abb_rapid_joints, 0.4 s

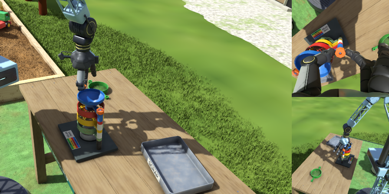R joints -33 31 34 126 -34 32 -29, 307 452 981, 1 0 -100, -53 85 0, 29, tips 0 -28 175, 30 114 165, 0 24 177, -30 115 165. Torso joints 584. Base. Camera 1096 -392 1652, -41 75 -52, 83 54 12
MoveAbsJ [-33.0,31.4,33.7,125.9,-34.4,31.6,-29.1], vmax, fine, tool0;
g_MoveTo 29.2;
Set_thumb [0.0,-28.3,174.6];
Set_index [30.3,114.5,165.0];
Set_middle [0.0,24.1,177.3];
Set_ring [-30.3,115.5,164.9];
Set_torso [584.2];
Set_base [0.0,0.0,0.0];

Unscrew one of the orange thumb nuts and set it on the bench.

MoveAbsJ [-35.5,30.5,30.4,125.9,-30.9,30.7,-19.2], vmax, fine, tool0;
g_MoveTo 35.7;
Set_thumb [0.0,-34.9,175.4];
Set_index [30.3,114.8,164.8];
Set_middle [0.0,23.0,176.8];
Set_ring [-30.3,115.4,165.8];
Set_base [-0.1,0.0,0.0];
